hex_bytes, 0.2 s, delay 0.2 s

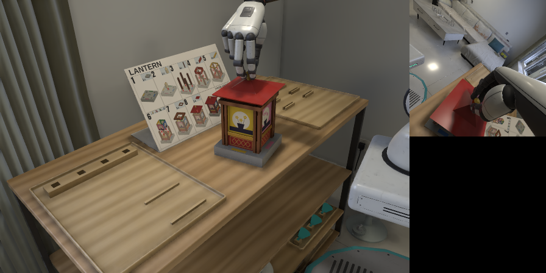R 119 315 947, -1 100 -2, -49 -2 -87, 10, tips 21 51 176, 34 80 178, 8 85 178, -14 61 80, -31 59 72. Base. Camera 585, -3 49 87, 100 6 0

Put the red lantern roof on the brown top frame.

8008008067E68107CAFFF800800800800800800800800800800800800800800800800800800
